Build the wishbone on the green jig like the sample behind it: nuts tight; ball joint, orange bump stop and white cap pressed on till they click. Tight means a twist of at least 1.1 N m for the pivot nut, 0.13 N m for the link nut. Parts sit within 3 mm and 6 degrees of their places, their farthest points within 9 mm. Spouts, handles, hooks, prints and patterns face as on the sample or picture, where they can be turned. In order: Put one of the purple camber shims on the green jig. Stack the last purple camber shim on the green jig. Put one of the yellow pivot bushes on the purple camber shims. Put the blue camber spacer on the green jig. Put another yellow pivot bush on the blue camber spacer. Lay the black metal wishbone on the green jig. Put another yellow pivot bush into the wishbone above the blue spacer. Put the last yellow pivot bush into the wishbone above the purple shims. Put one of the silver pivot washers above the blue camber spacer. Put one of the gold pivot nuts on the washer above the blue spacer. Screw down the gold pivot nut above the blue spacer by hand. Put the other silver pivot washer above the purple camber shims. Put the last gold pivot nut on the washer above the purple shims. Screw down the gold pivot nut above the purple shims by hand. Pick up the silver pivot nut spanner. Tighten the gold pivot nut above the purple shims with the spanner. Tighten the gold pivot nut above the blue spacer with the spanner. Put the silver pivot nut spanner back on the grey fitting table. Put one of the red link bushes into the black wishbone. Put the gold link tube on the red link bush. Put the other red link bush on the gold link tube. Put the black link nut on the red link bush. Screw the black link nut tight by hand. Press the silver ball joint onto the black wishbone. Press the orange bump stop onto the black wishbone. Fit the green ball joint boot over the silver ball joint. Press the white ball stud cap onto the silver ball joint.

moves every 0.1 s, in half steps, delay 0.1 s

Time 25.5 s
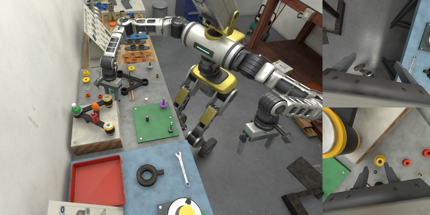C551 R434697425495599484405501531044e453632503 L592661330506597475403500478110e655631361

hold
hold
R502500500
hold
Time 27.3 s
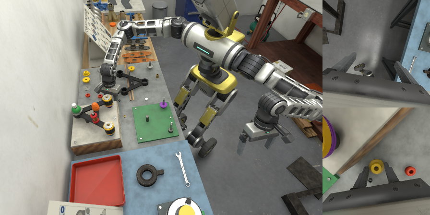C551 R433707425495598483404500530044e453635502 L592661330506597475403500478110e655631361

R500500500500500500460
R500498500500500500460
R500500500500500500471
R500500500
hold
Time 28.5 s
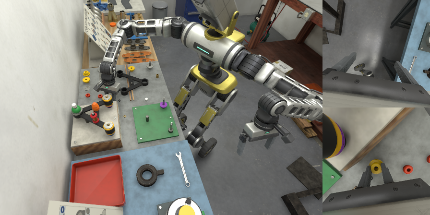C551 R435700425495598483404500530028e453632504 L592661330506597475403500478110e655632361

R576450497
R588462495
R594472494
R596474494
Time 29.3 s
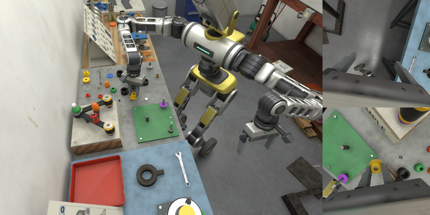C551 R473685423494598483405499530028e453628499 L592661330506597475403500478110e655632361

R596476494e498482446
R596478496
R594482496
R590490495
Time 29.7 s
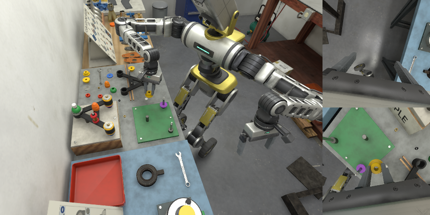C551 R494680422494598483404499530028e453625485 L593661330506597475403500478110e655631361

R574502495
R554512496
R530512500
hold
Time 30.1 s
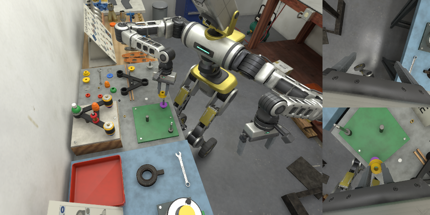C551 R509680421494598484404500530028e455626474 L593661330506597475403500478110e655631361

hold
hold
hold
hold
R498500498
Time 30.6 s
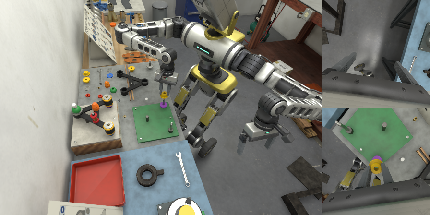C551 R509681421495598484404500530028e455626474 L592661330506597475403500478110e655631361

hold
hold
hold
R500510500
R500518500
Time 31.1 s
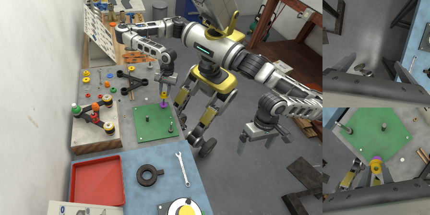C551 R509681420495598483404500530028e455626474 L593661330506597475403500478110e655631361

R500522500
R500524500498500500500
R502534500
R500544500
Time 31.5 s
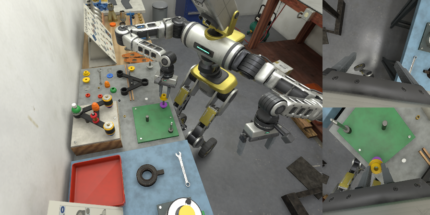C551 R509686421495598483405500530028e455630475 L593661330506597475403500478110e655631361

R500548500
R500544500
R500534500
R500524500
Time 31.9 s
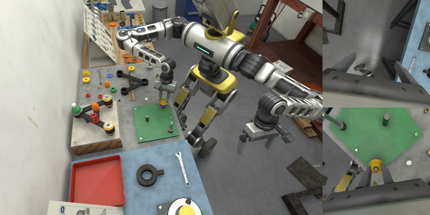C551 R509696420495598483404500530028e456636475 L593661330506597475403500478110e655631361

R500512500
hold
hold
R500498500500500500511
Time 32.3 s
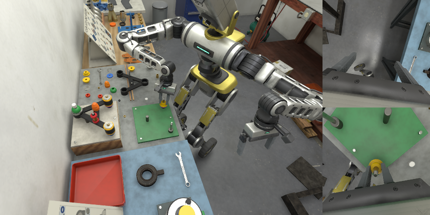C551 R509699420495598483405500530028e456637475 L593661330506597475403500478110e655631361

hold
R500500500
hold
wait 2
R500482500e498482498
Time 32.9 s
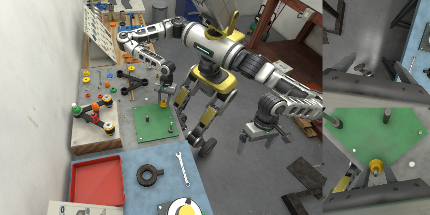C551 R509698420495598483405500530039e456637475 L592661330506597475403500478110e655631361

R500462500
R500450500
R494444503502502500518
R471442521502504500500
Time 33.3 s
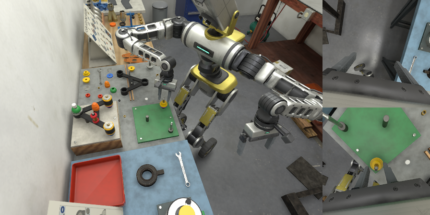C551 R509688421495598483405500530054e455630475 L592661330506597475403500478110e655631361

R444448543504506499500
R426474558506506497500
R416498563506506497500
R411512566504508499500
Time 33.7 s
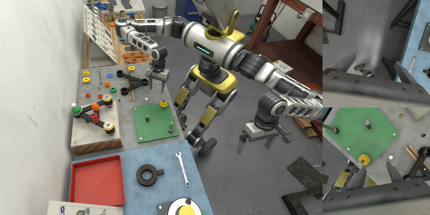C551 R493682432495599486406500535057e453627497 L592661330506597475403500478110e655631361

R411516566504508499500
R413518566506506499500e524496606
R413516566506506499500
R411516566504508499500
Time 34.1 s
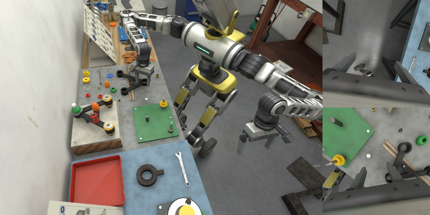C551 R474685447496599490408500539057e458627522 L593661330506597475403500478110e655631361

R411518566506508497500
R411516566506508497500
R413516566504506499500
R413516566504506499500
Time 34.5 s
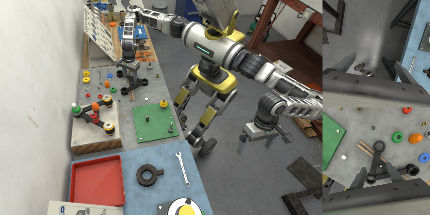C551 R455689461497600493411501545057e465627536 L593661330506597475403500478110e655631361

R411516566506508499500
R411516566506508499500
R413518566504506499500
R414520563504506499500
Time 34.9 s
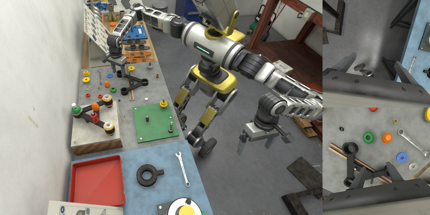C551 R435693476499600497413500549057e469627541 L593661330506597475403500478110e655631361

R420526558504508499500
R434534548504506499500
R455536535504504499500
R478522515
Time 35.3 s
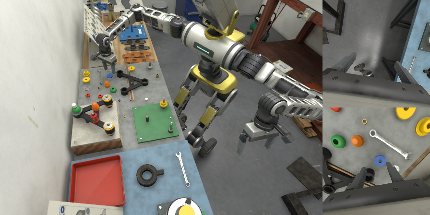C551 R421700487500600499415500553057e468628539 L592661330506597475403500478110e655631361

R494508503
R500500500
hold
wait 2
R500522498
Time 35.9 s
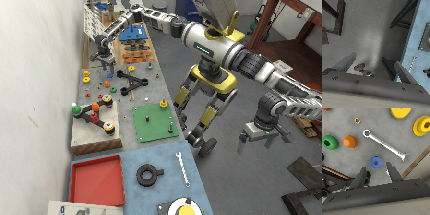C551 R420701487500600500415500553057e467628539 L593661330506597475403500478110e655631361

R500544498
R500544500
R500530502
R500516502
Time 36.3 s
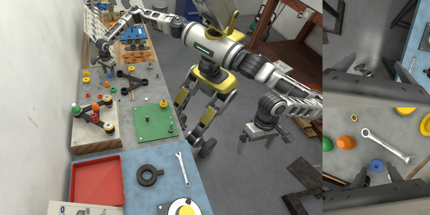C551 R420708487500600500416500554057e466630537 L592661330506597475403500478110e655631361

hold
hold
R500500500500500500460
R500500500500500500460
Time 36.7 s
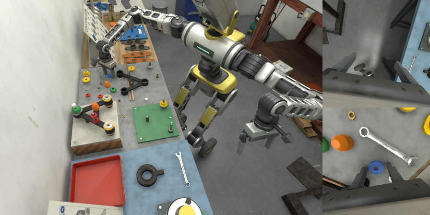C551 R420709487500600500416500553057e466630537 L592661330506597475403500478110e655631361

R500500500500500500460
R500500500500500500490
R500500500500500498490
R500500500500500498490
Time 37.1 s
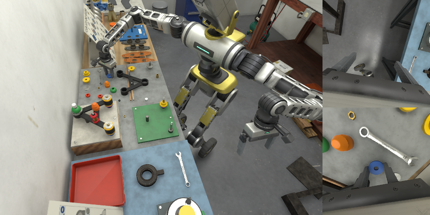C551 R420709487500600500416500553041e466630537 L593661330506597475403500478110e655631361

hold
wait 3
R500482500
R505464495
R524452472500494500500
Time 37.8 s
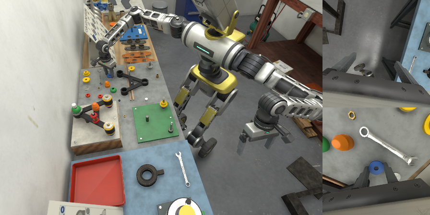C551 R420707487500600500415500553041e467629538 L592661330506597475403500478110e655631361

R549450446500488500500
R564460430502484500500e490490489
R569474423502484500500e483492478
R571482421500484500500e479498469
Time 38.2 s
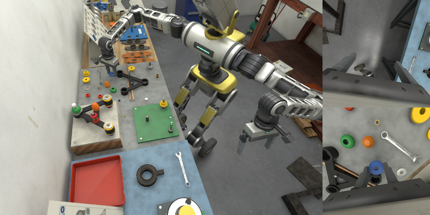C551 R431697475500600500411500545041e465628536 L593660330506597475403500478110e656631361

R573484420500484500500e476500463
R573484420500482498500
R573484420500482498500
R573486420500484498500
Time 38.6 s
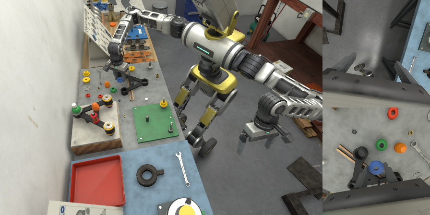C551 R447694458500600501406500533041e459628526 L593661330506597475403500478110e655631361

R573486420498484500500
R573484420498484500500
R571484421500484500500
R571484421500484498500e483490410
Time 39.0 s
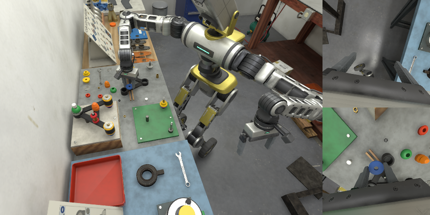C551 R463690440500600500402500522041e454628509 L592661330506597475403500478110e655631361

R573484420500484498500
R573484420500484500500
R571484421500484500500
R571484421498484500500
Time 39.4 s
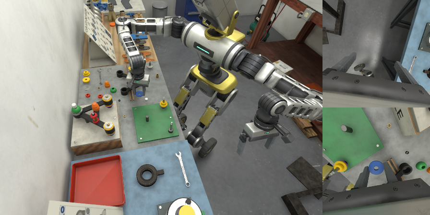C551 R479687422500600501400500509041e453627486 L592661330506597475403500478110e655631361

R573484420498484500500
R573484420500484500500
R571484421500484498500
R571484421498484498500
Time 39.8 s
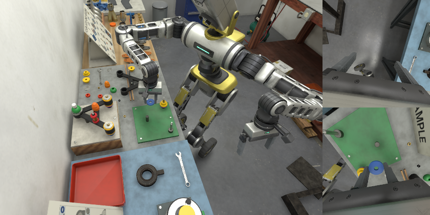C551 R495684405500600501400500497041e459626464 L593661330506597475403500478110e655631361

R573484420498484500500
R573488422500484500500
R568496425500484500500
R556510439498486500500
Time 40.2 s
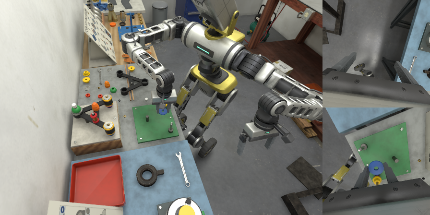C551 R511681388500600501401500485041e472625444 L593661330506597475403500478110e655631361

R540520456498490500500
R521516477498494500500
hold
hold
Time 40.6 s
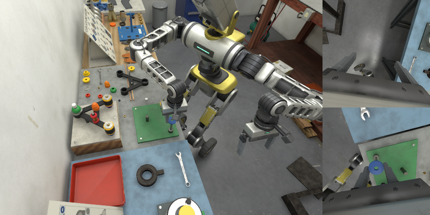C551 R518683379500600500402500478041e477627439 L593661330506597475403500478110e655631361

hold
R498508500
R500516500
R500520500
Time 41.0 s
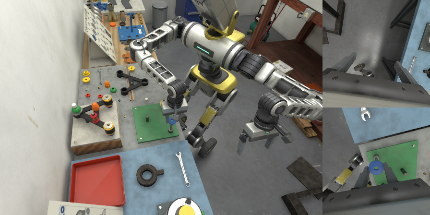C551 R518685379500600500402500478041e477628439 L593661330506597475403500478110e655631361

R500522500
R500526500
R500532500
R500540500
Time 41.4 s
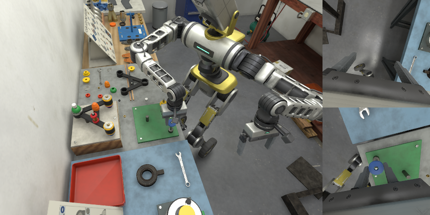C551 R518690379500600500402500478041e478631439 L592661330506597475403500478110e655631361

R500546500
R500542500
R500534500
R500524500
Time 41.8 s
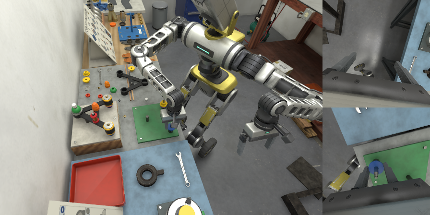C551 R518699379500600500402500478041e478635439 L592661330506597475403500478110e655631361

R500518500
R500510500
hold
hold
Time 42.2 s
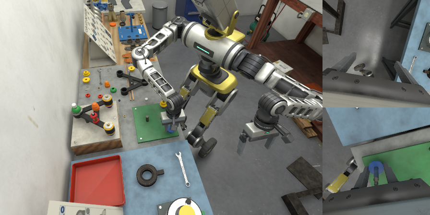C551 R518702379500600500402500478041e479636439 L592661330506597475403500478110e655631361

R500500500500500500512
hold
hold
hold
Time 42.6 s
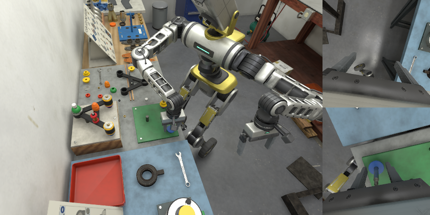C551 R518702379500600500402500478053e479636439 L593661330506597475403500478110e655631361

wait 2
R500482500
R498460502500502498492
R489434508498516498500
R476418516496530501500
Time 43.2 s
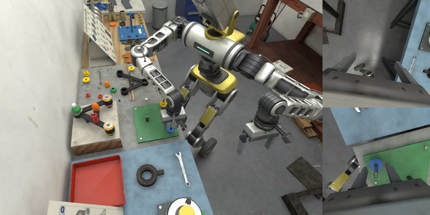C551 R517694380500600499401500483045e476632440 L593661330506597475403500478110e655631361

R462422528496536501500
R451440540496538499500
R435470550494538499500
R424494558494536501500e447488577
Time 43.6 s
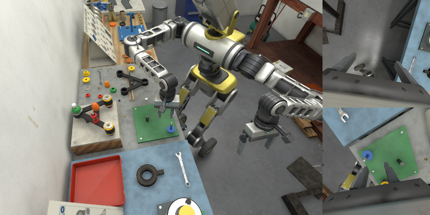C551 R506681388500600494401500511045e466626451 L593661330506597475403500478110e655631361

R420506562496536501500
R420508562496536501500
R418510563496536503500
R419508565496538503500
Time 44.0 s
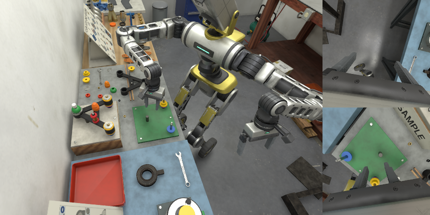C551 R489683402497600491408500538045e456625471 L592661330506597475403500478110e655631361

R419508565496538503500
R418508563496536503500
R418508563497536505500
R419508565497536505500
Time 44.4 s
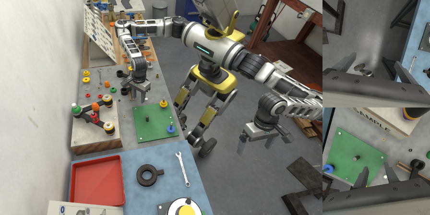C551 R471684416492599489422500563045e453627491 L592661330506597475403500478110e655631361

R419508565497538505500
R418506563497538505500
R418506563499536504500e508496570
R419508565499536504500e511496563
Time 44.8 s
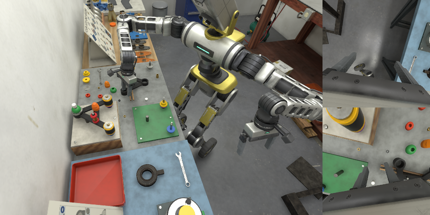C551 R453686430486598490443500582045e454627508 L592661330506597475403500478110e655631361

R419508565497536505500e513496561
R417508565497538507500
R417506565499538506500
R419506567499536506500
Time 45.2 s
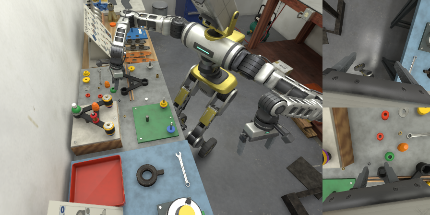C551 R435688445480598493469500595045e457627520 L593661330506597475403500478110e655632361

R419506567499536506500
R419506567499536506500
R419508567501538506500
R419508567501538506500
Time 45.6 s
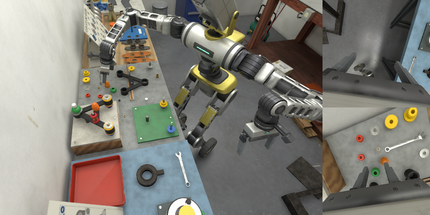C551 R417689460474597499496500600045e460628526 L592661330506597475403500478110e655632361

R419506565501536506500
R421506566501536506500
R421508566501536506500e497498494
R419508567501538506500e491496483
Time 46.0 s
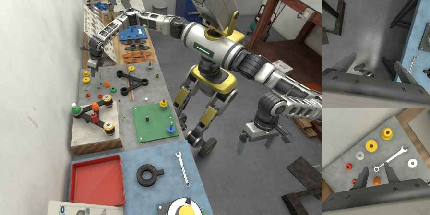C551 R399691475472596507524500597045e460628526 L593661330506597475403500478110e655631361

R421512564503536506500
R426518561503534506500
R441526551503530506500
R457530537503524506500
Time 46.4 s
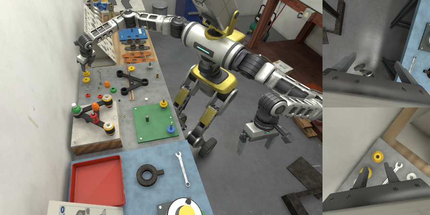C551 R383695488471594516549500587045e457630520 L592661330506597475402500478110e655631361

R476520518501514504500
hold
R500500498500500500500
hold
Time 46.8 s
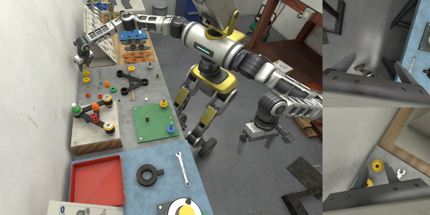C551 R380697491471594518554500584045e456631517 L593661330506597475403500478110e655631361

hold
R502522500
R502544500
R500544500
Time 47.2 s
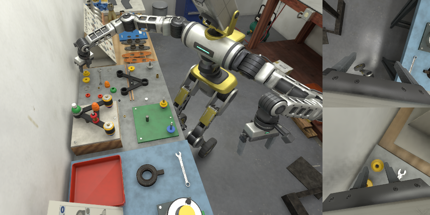C551 R380702490471594518554500584045e456633516 L593661330506597475403500478110e655631361

R500530500
R502516500
hold
hold
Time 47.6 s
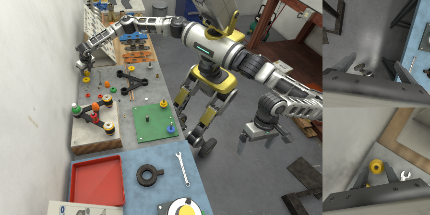C551 R381706490471594518554500584045e456634515 L592661330506597475403500478110e655631361

R500500502500500500460
R500500500500500500460
R500500500500500500471
hold
hold
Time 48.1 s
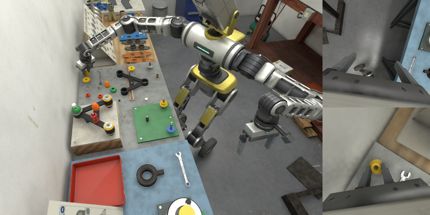C551 R381706490471594518554500584029e456634516 L592661330506597475403500478110e655631361

hold
R500482500
R504464497500498500500
R525450478500492500500
R552448456500486500500
